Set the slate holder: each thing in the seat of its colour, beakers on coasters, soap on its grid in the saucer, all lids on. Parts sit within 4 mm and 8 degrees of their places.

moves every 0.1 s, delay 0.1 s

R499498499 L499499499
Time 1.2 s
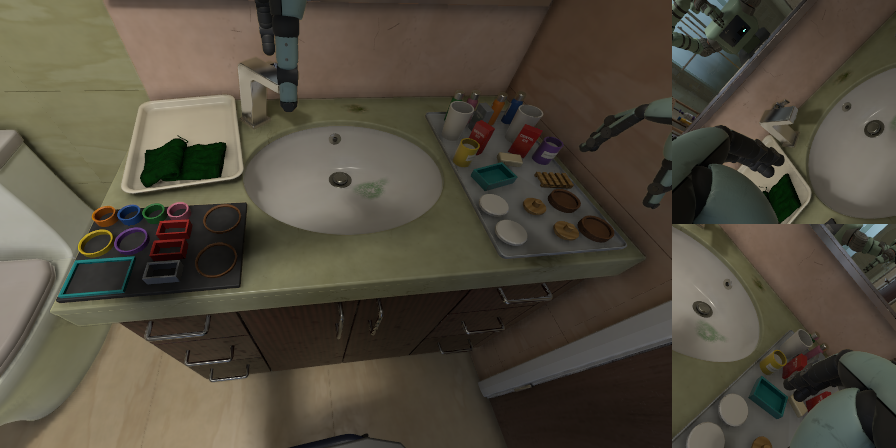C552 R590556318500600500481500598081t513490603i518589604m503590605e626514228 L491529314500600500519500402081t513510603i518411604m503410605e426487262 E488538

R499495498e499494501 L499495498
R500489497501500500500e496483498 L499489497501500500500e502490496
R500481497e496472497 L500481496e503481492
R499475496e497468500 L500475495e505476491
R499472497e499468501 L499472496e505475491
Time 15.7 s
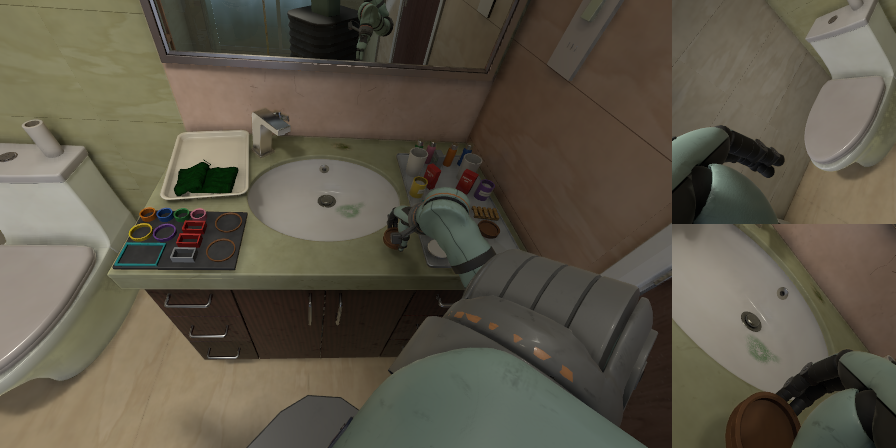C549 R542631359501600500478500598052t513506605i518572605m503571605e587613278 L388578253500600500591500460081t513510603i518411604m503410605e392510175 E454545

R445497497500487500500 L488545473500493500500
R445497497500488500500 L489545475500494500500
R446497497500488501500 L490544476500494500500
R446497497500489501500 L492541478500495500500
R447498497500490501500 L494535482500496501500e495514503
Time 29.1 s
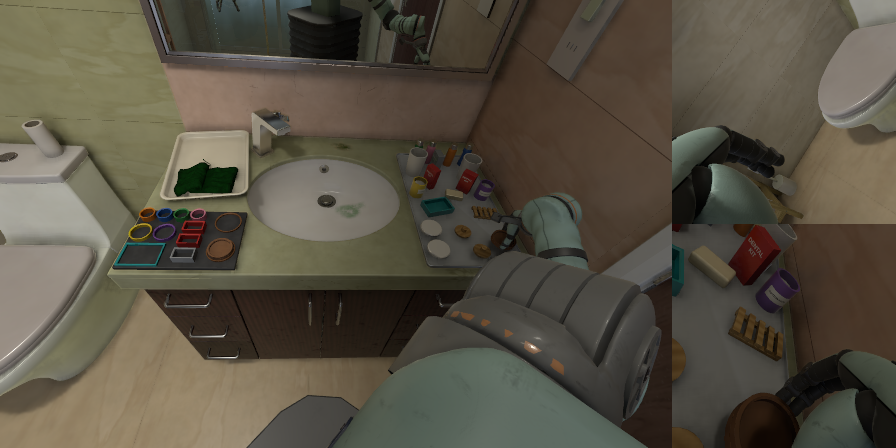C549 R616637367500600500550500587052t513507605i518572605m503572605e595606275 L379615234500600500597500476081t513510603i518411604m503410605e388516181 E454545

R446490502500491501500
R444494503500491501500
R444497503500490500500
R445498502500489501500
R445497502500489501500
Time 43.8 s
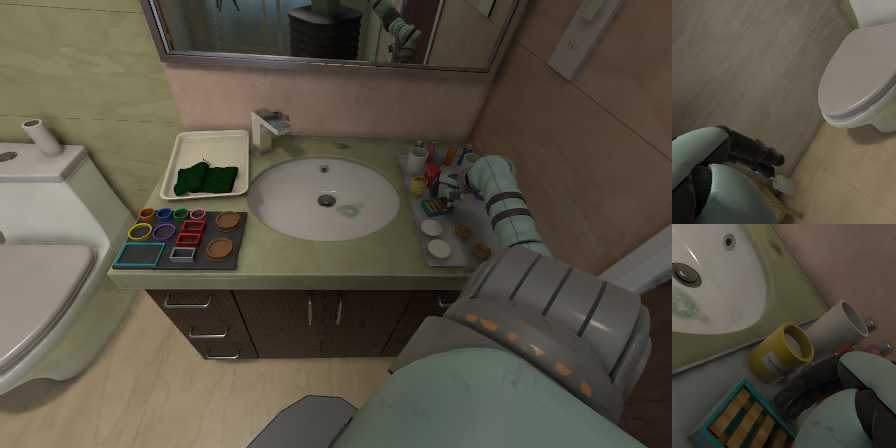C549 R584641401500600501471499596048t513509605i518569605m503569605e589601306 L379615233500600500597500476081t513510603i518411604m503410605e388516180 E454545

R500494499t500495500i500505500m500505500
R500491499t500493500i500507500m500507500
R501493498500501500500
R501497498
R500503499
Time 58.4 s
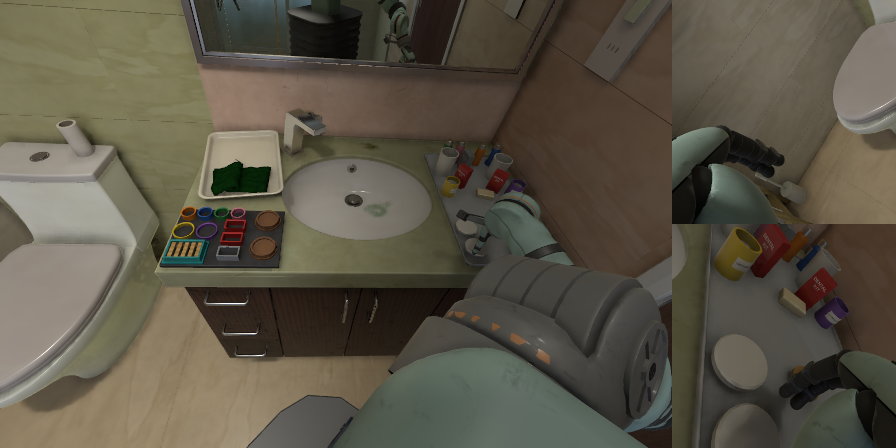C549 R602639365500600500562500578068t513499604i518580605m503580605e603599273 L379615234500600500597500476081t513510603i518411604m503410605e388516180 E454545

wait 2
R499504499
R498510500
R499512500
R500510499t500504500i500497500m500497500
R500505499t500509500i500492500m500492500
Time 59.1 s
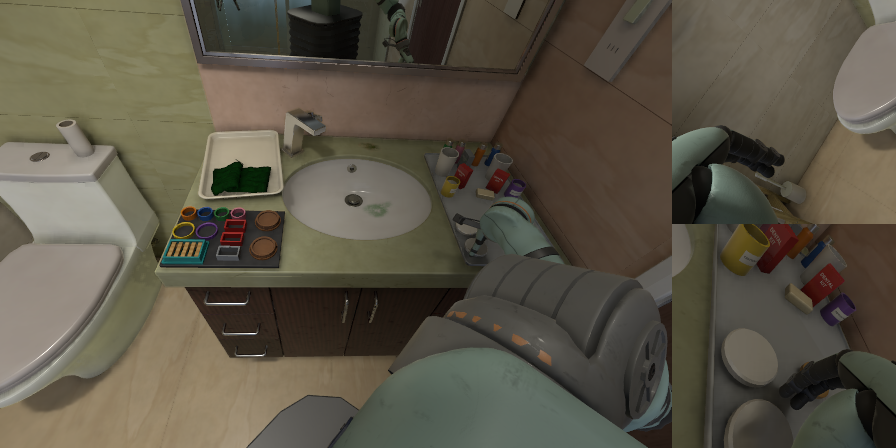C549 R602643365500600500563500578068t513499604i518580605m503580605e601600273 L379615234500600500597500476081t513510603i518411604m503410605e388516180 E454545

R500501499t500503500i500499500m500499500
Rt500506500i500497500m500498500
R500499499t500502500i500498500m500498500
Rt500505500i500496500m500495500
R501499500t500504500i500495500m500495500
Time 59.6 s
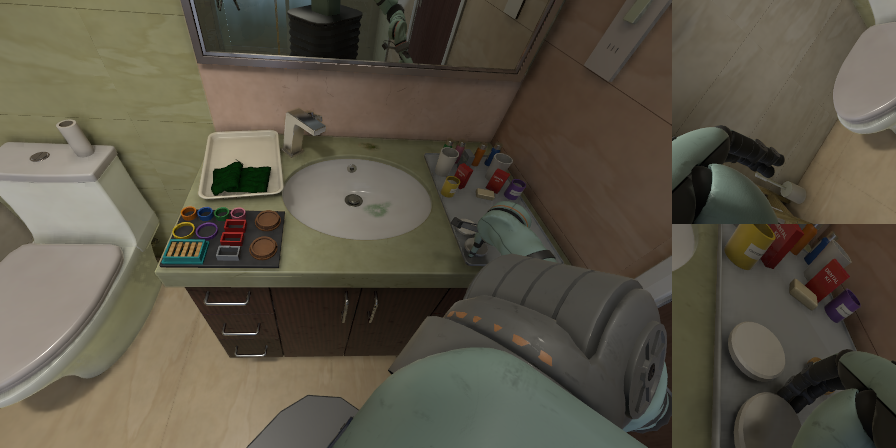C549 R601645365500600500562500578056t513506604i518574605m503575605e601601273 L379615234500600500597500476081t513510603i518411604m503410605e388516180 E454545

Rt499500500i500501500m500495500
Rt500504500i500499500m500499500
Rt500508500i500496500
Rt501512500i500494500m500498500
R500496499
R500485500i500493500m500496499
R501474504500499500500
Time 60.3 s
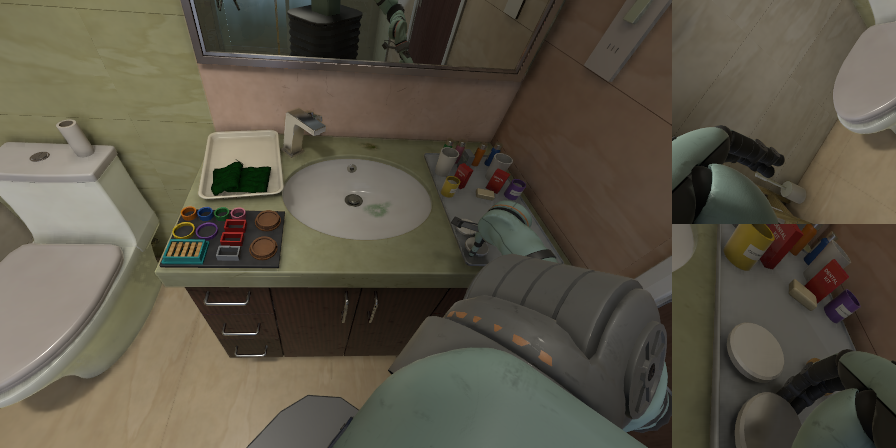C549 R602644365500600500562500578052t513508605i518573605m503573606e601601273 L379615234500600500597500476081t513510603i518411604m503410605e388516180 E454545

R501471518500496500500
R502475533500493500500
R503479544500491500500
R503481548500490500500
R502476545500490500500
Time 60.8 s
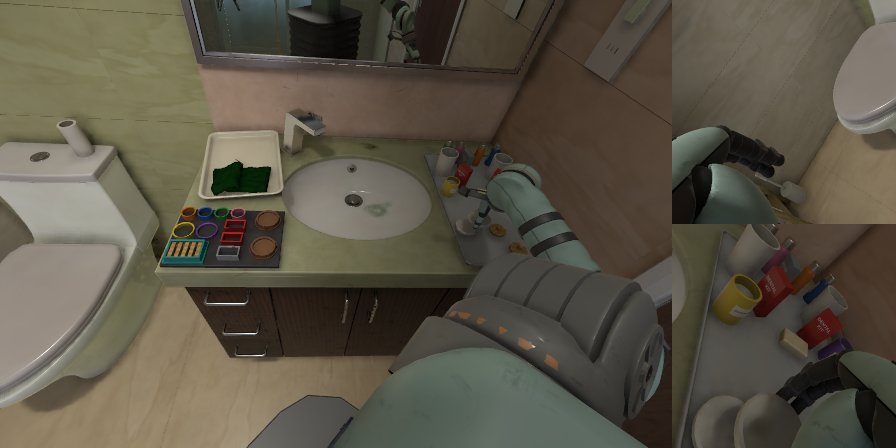C549 R603631381500600499553501585052t513508605i518573605m503573605e604595286 L379615234500600500597500476081t513510603i518411604m503410605e388516180 E454545

R502470539501491500500
R502470533501492499500
R502475525501494499500
R501485514
R500494504
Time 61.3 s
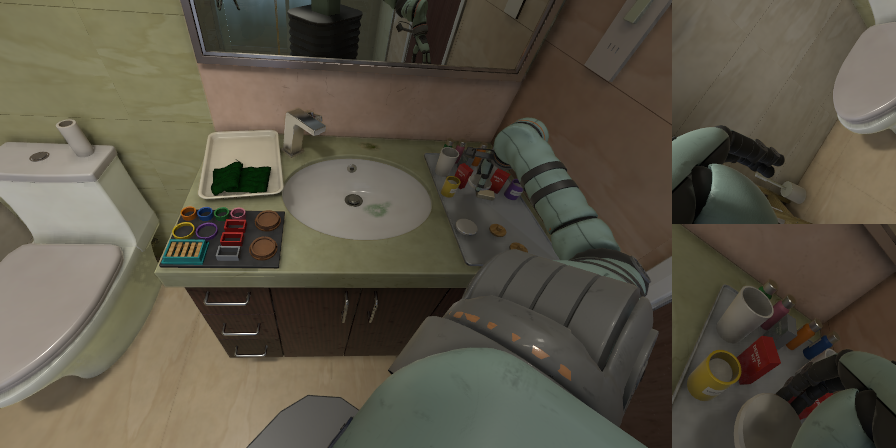C549 R604618399500600499541500591052t513508605i518573605m503573605e603585304 L379615233500600500597500476081t513510603i518411604m503410605e388516180 E454545

R500497499
hold
hold
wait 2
R499498498
hold
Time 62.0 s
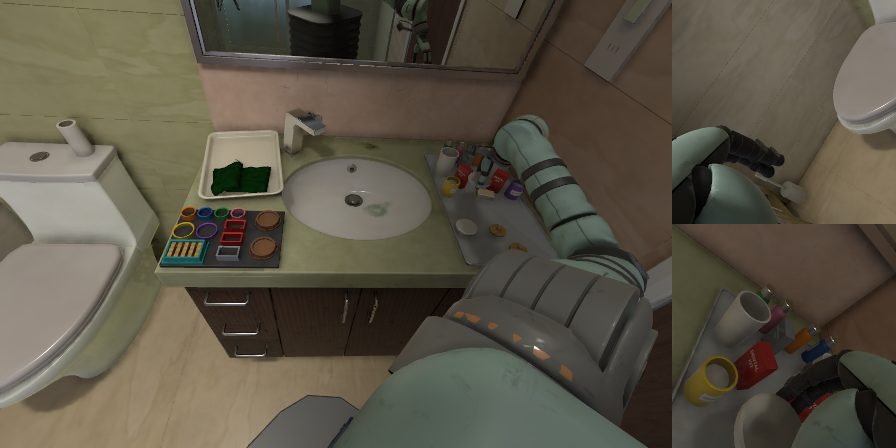C549 R604618400500600500541500591052t513508605i518573605m503573605e602585305 L379615234500600500597500476081t513510603i518411604m503410605e388516180 E454545

hold
hold
B500497500
B501487500
B502473500
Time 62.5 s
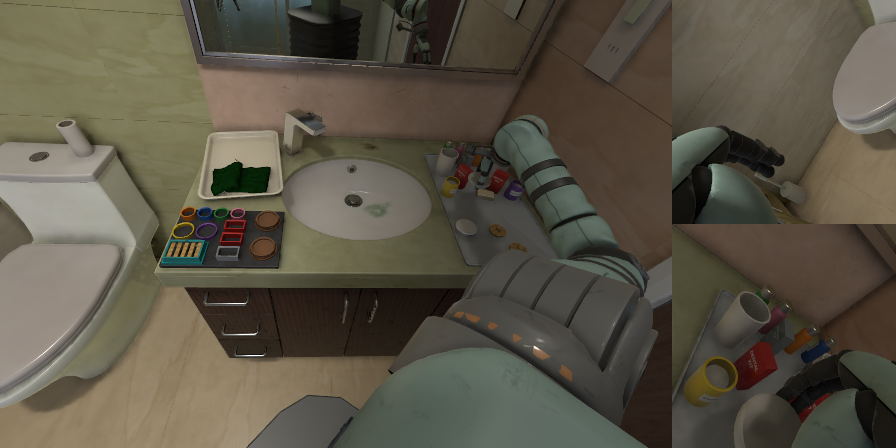C549 R604617400500600500541500591052t513508605i518573605m503573605e603585306 L379616234500600500597500476081t513510603i518411604m503410605e388516180 E454545

B502460500
B502451500
B503444500
R502500500 B503440500
B503442500
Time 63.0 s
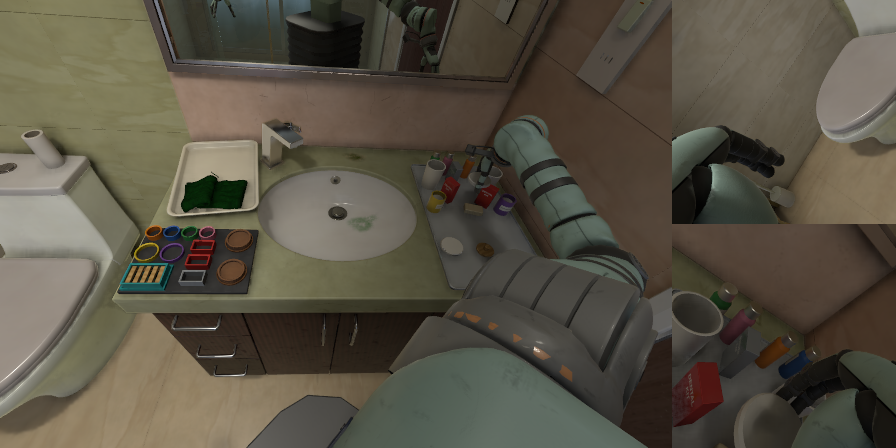C549 R603618400500600500541500591052t513508605i518573605m503573605e600585303 L379615234500600500597500475081t513510603i518411604m503410605e386516178 E454545

B503447500
B503454500
B502465500
B501478500
hold
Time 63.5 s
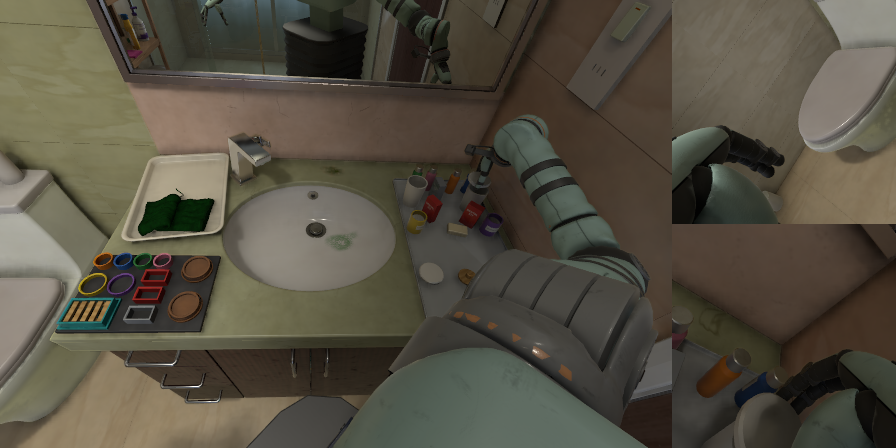C549 R603619399500600500541500591052t513508605i518573605m503573605e600585302 L378615232500600499597500476081t513510603i518411604m503410605e386516177 E454545

hold
hold
hold
hold
hold
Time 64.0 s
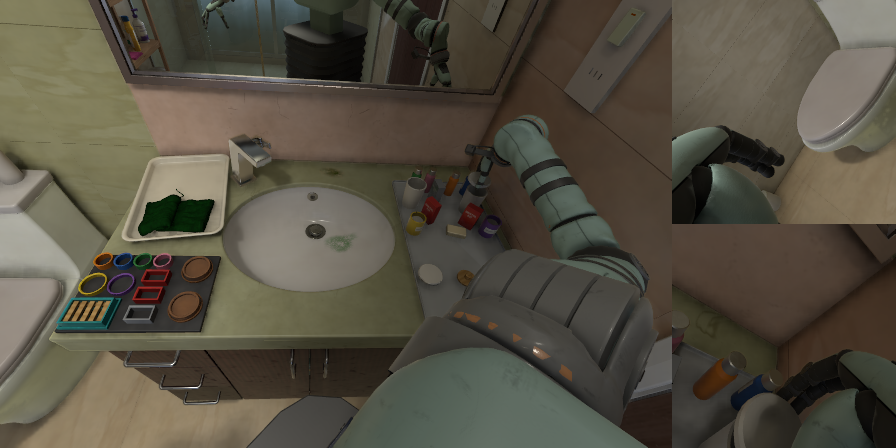C549 R604617400500600500541500591052t513508605i518573605m503573605e603585306 L379616234500600500597500476081t513510603i518411604m503410605e389516181 E454545

hold
hold
hold
hold
R502502499500495500500t500510499i499494500m501496500
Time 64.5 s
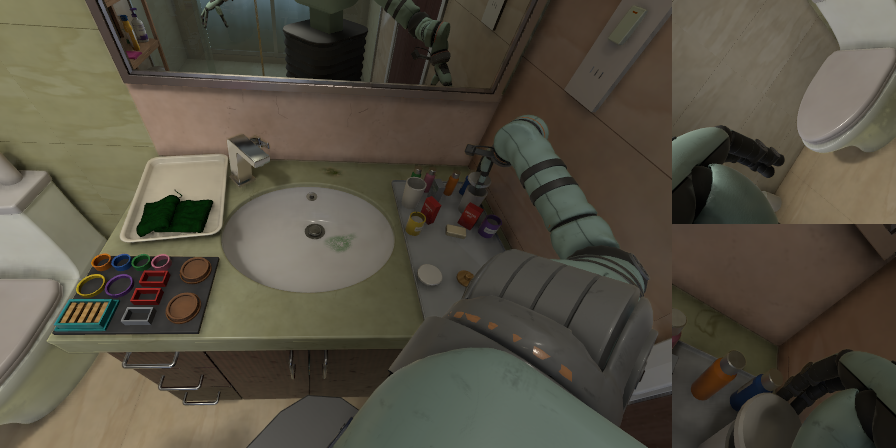C549 R603618400500600500541500591052t513508605i518573605m503573605e602585305 L379615233500600500597500476081t513510603i518411604m503410605e388516180 E454545

R504505500500489500500
R505504500501486500500
R505503499501486500500
R504504499500489500500
R504505499500492500500
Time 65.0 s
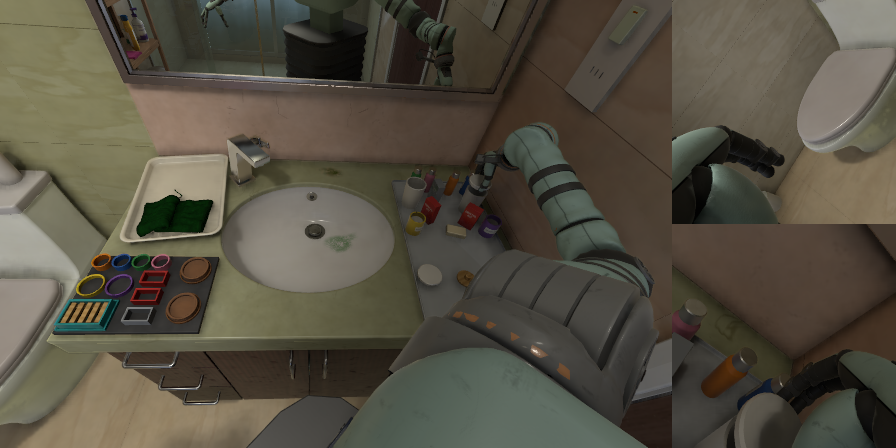C549 R605621400500600500521500598052t513508605i518573605m504573605e603585304 L379615233500600500597500476081t513510603i518411604m503410605e388516180 E454545

R503503499
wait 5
R500497498
hold
hold
hold
R501499499
R501501499
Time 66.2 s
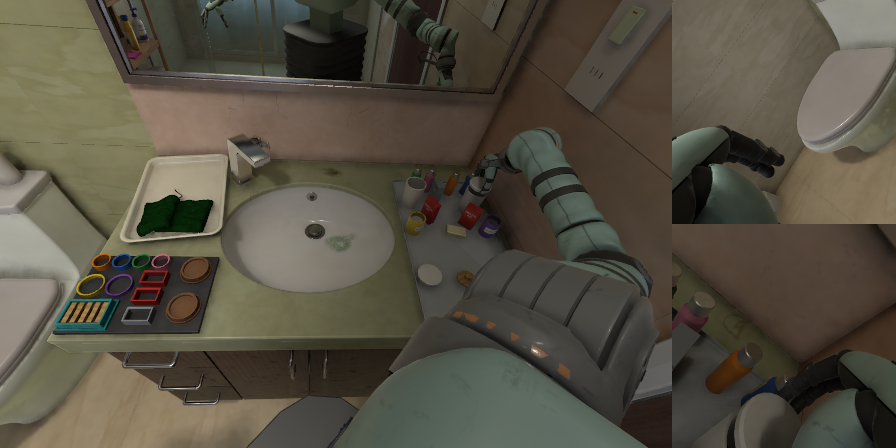C549 R606622400500600500516500599052t513508605i518573605m504573605e603585304 L379615234500600500597500476081t513510603i518411604m503410605e388516180 E454545

R501503499
R501504499
R500503499500500499500
R500503499
R500503499
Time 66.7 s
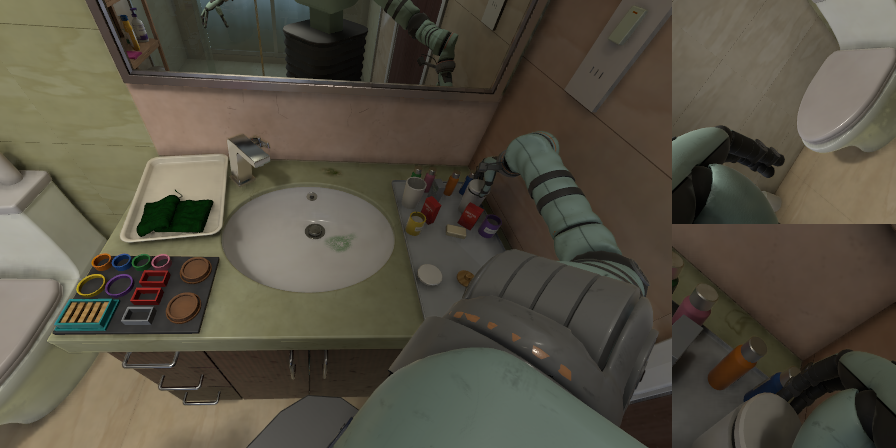C549 R607625400501600500516500599052t513508605i518573605m504573605e602586304 L379615234500600500597500476081t513510603i518411604m503410605e388516180 E454545

R500503499
R500503499
hold
R500501498
hold
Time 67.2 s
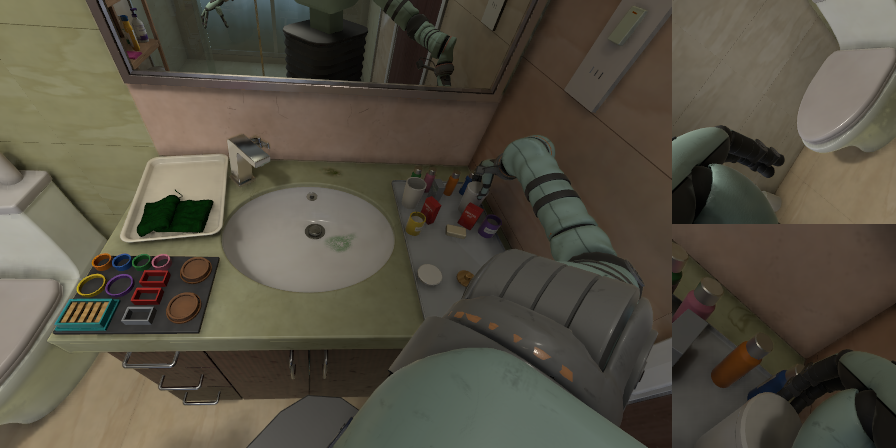C549 R607627401501600500516499599052t513508604i517573605m504573605e602587304 L379615234500600500597500476081t513510603i518411604m503410605e388516180 E454545

hold
R501500499t501507500i500495500m500497500
R501499499t500502500i500498500m500499500
Rt500499500i500501500m500501500
Rt500499500i500502500
R501502499500500501500t500499500i500502500m500502500
R502504499t500498500i500503500m500503500
R501505499t500493500i500505500m500505500
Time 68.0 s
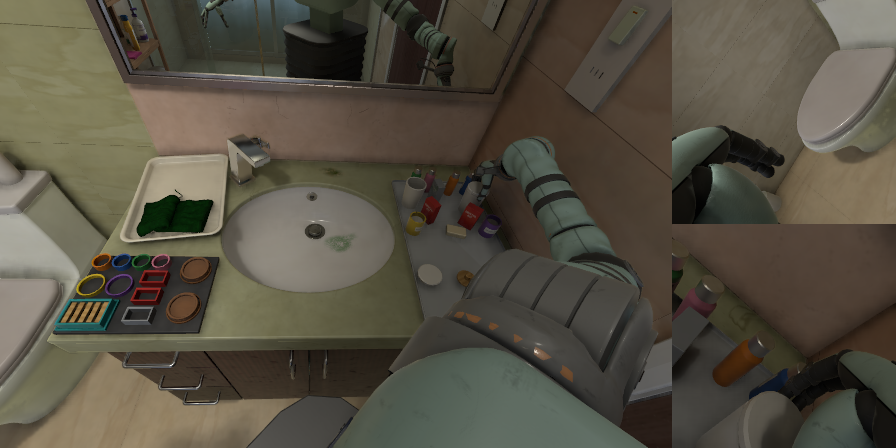C549 R607628401500600500516500599056t513506604i518575605m503575605e602587304 L379615234500600500597500476081t513510603i518411604m503410605e388516180 E454545

R500504499t500503500i500497500m500497500
R500502499i500495500m500495500
R500501499t500505500i500490500m500495500
Rt500504500i500496500m500495500
Rt500499500i500499500m500495500
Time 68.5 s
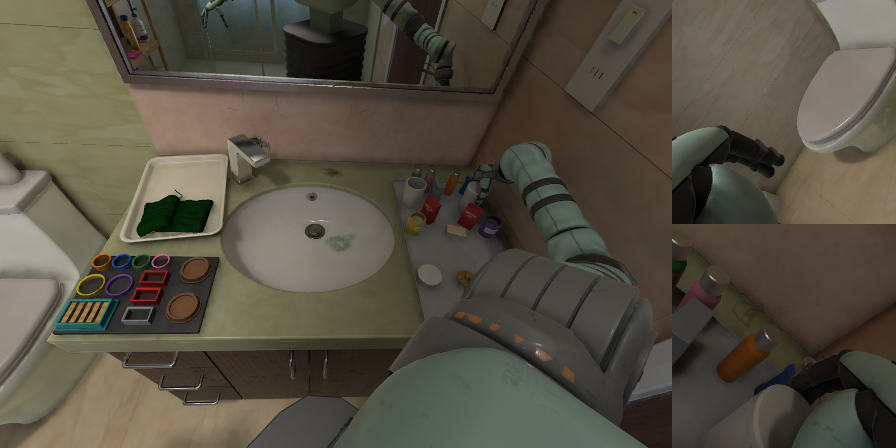C549 R607631401500600500516500599052t513507604i518571605m503572605e601588304 L379615234500600500597500476081t513510603i518411604m503410605e388516180 E454545

Rt500504500i500499500m500499500
Rt501508500i500496500
Rt501512499i500493499m500499499
hold
Rt500511499i500492499m500495499
Ri499491500
R500496499
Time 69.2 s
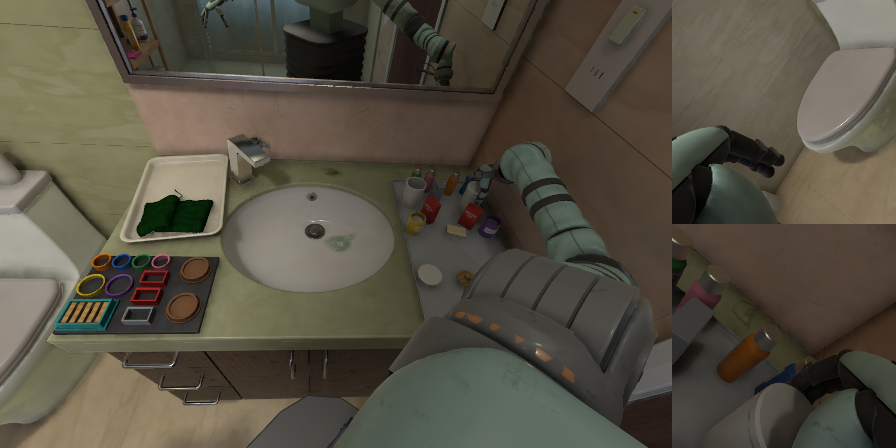C549 R607631401500600500516500599049t513509604i518571605m503570605e601588304 L379615234500600500597500476081t513510603i518411604m503410605e388516180 E454545

R500484499500499500500
R500470498
R497459497500497500500
R491453497500495500500
R477457496500494500500
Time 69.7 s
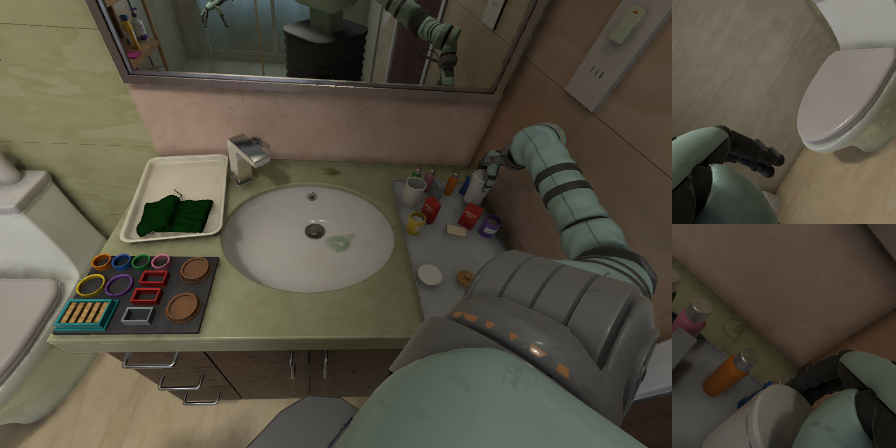C549 R606617400500600500512500599049t512509604i517570605m503570605e604584304 L379615233500600500597500476081t513510603i518411604m503410605e388516180 E454545

R463465493500493500500
R453477491500492501500
R448488490500492501500
R446494489500492501500
R446497487500492500500e496502506
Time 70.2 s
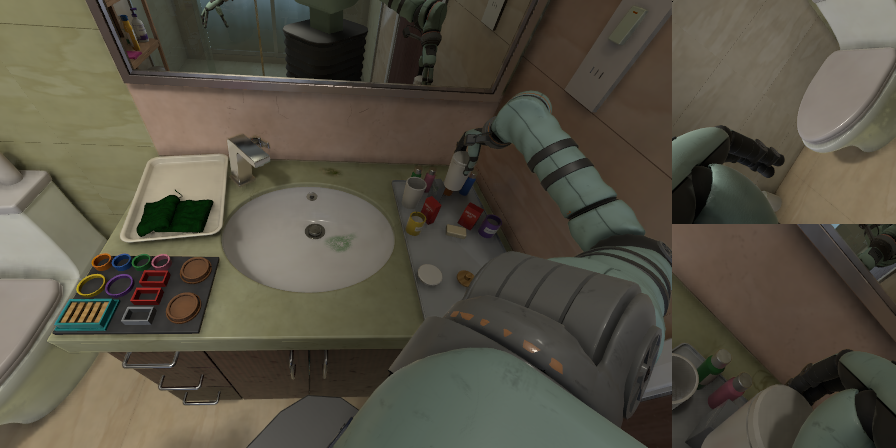C549 R583605397500600500499500600049t512509604i517570605m503570605e606578305 L379615234500600500597500476081t513510603i518411604m503410605e388516180 E454545

R446498486500492500500e494502509
R445499486499491501500
R445498486499491501500
R446498485500491501500
R446498485500491501500
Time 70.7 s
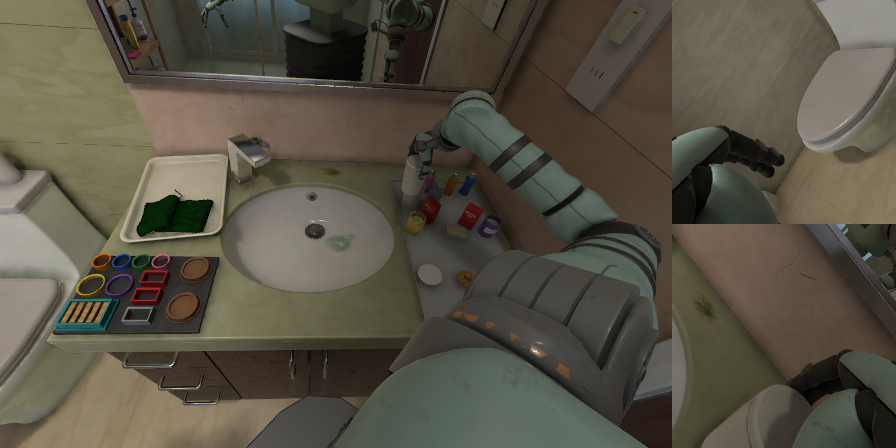C549 R553605390501600500483500599049t512509604i517570605m503570605e604577310 L379615233500600500597500476081t513510603i518411604m503410605e388516180 E454545

R446498484500491501500e486498520
R446498483500491501500
R446498482500491501500
R447498482500491501500
R447498481500490501500e476499524
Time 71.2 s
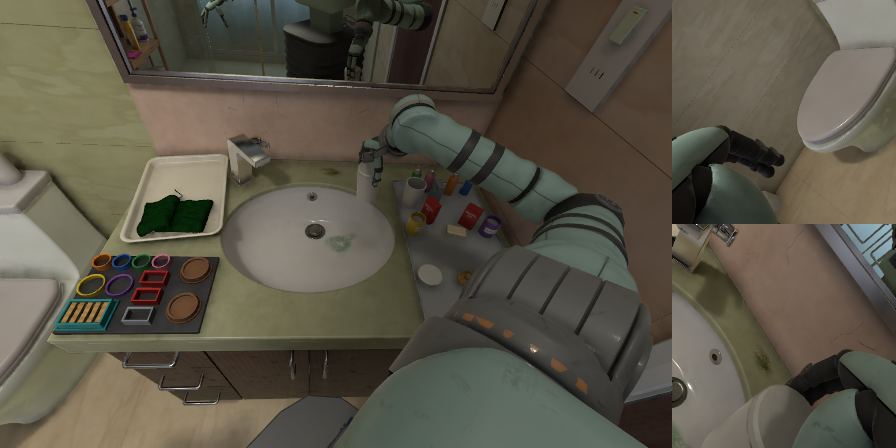C549 R524605381501600500467500594049t512509604i517570605m503570605e596574321 L379615233500600500597500476081t513510603i518411604m503410605e388516180 E454545

R447498480500490501500e472503524
R448498480500491501500e468505524
R448497479500491501500e466509522
R448497478500491501500e461512520
R448498478500491501500
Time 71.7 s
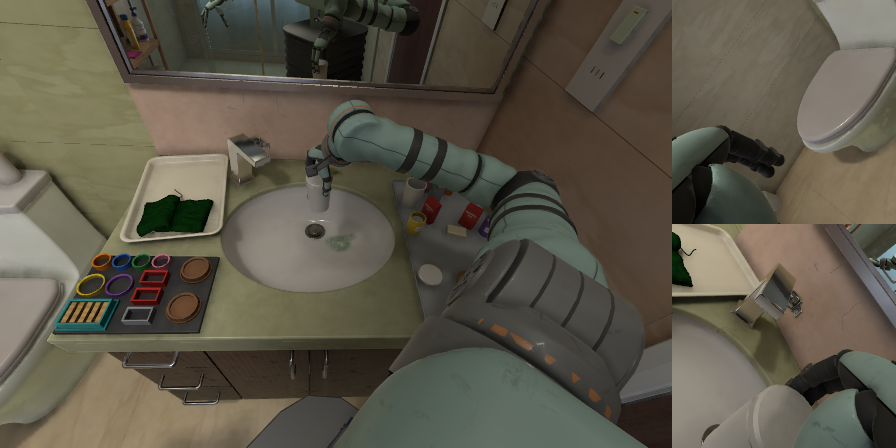C549 R496605371501600500451500587049t512509604i517570605m503570605e581575334 L379615233500600500597500476081t513510603i518411604m503410605e388516180 E454545

R448498477499490501500
R448497476499491501500
R449497475500491501500
R449498474500491501500e451515505
R450499474500492501500
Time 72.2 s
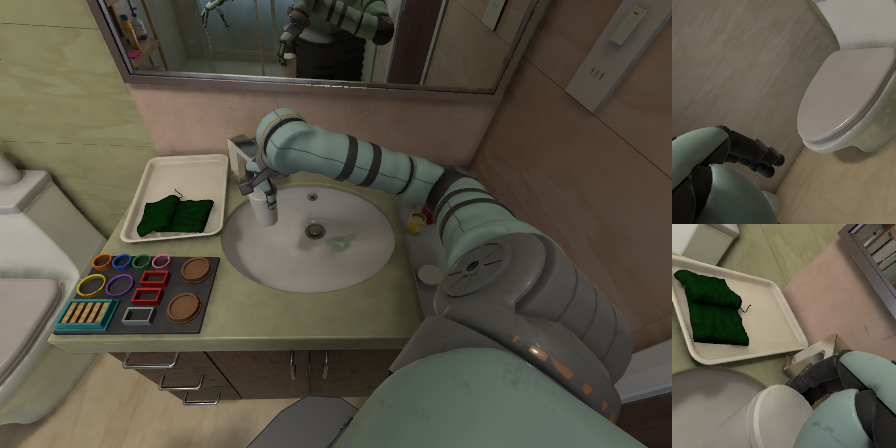C549 R468605358501600500437500578049t512509604i517570605m503570605e557582342 L379615233500600500597500476081t513510603i518411604m503410605e389516180 E454545

R451500474500492501500
R453503474500492501500
R455509474500493501500
R458516475500493501500
R467523480500494501500
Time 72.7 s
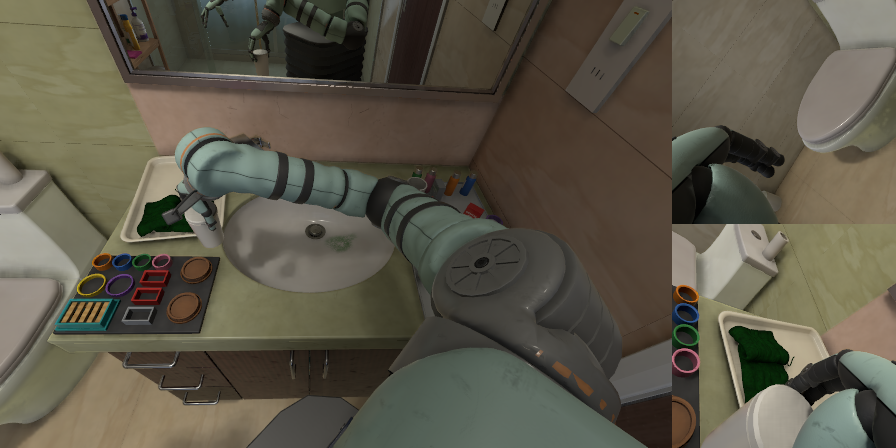C549 R442609345501600500427501568049t512509604i517570605m503570605e531587341 L379615233500600500597500476081t513510603i518411604m503410605e389516180 E454545

R478528486500495501500
R489527492500496501500
R497522497
R501512499
hold
